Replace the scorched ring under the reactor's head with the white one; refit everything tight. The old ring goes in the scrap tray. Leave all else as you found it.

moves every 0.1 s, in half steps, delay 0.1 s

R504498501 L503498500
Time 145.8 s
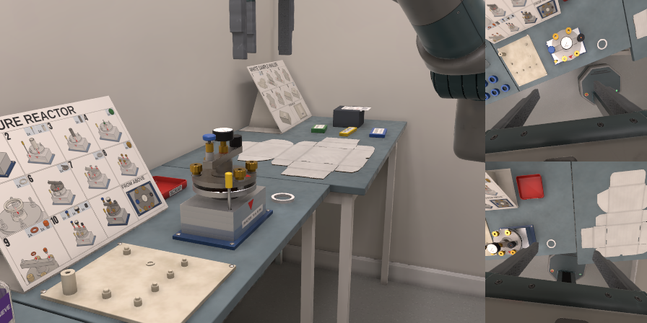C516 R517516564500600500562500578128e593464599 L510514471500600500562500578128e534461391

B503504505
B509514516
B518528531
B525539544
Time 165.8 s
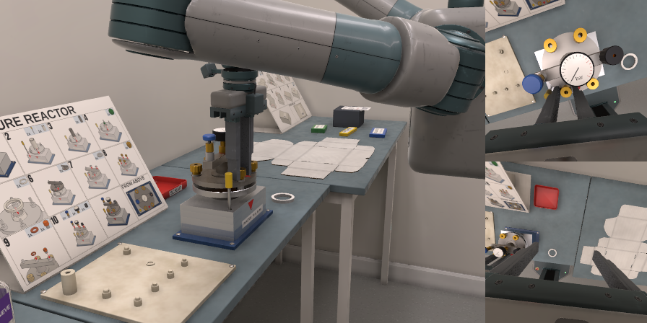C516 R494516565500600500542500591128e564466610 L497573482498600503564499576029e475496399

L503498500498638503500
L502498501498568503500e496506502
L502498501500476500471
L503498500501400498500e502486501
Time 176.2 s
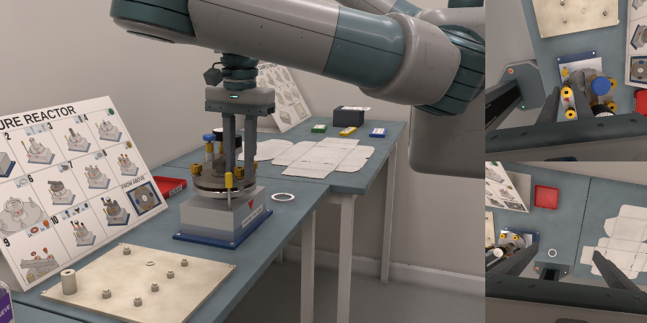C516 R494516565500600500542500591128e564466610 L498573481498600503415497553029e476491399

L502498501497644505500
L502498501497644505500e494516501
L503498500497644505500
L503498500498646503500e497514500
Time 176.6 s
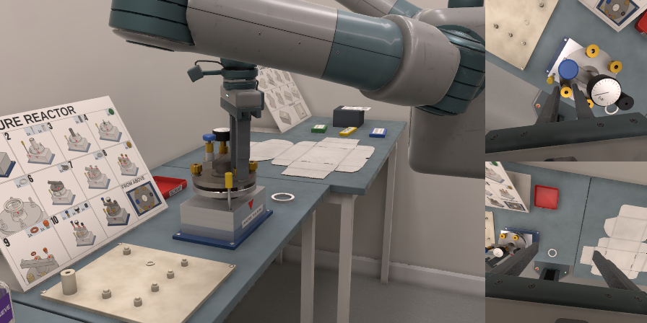C516 R494516565500600500542500591128e564466610 L498573482498600503474497596029e476493399

L503498500498646503500
L503498500498644503500e497514500
L502498501497644505500
L502498501498644506500e497510500
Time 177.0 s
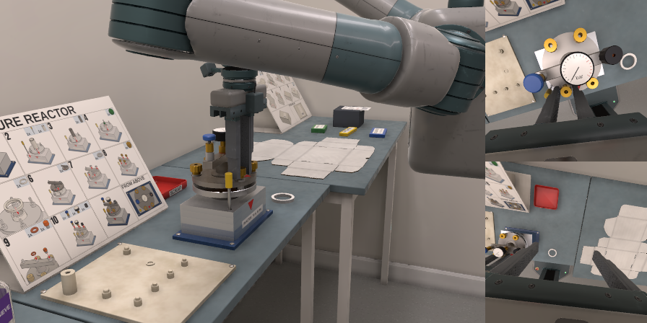C516 R494516565500600500542500591128e564466610 L498573482499600503564499577029e475496399

L502498501497638505500
L503498500499568502500
L503500500500476500471e500496500
L503498500502402497500
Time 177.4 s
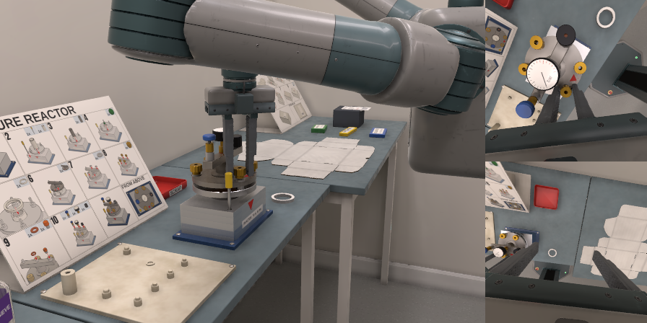C516 R494516565500600500542500591128e564466610 L498573482498600503597501523029e475497399

L503498500502368497500
L503498500502358497500e500492503
L503498500503356495500e503488500
L503498500503354495500
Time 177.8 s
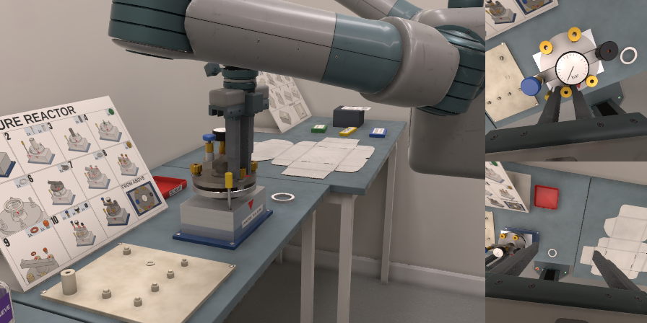C516 R494516565500600500542500591128e564466610 L497573482497600502555500584024e475496399

L503498500506354495500e505488496
L503498500505354496500
L503498500505356496500
L503498500505356496500e503492495
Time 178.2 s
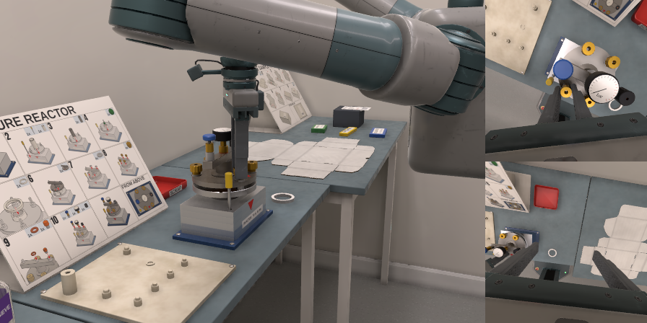C516 R494516565500600500542500591128e564466610 L497573482498600501472498596024e476493400

L503498500507356497500
L503498500507354497500e506486495
L503498500504354498500
L503498500504356498500e504484501
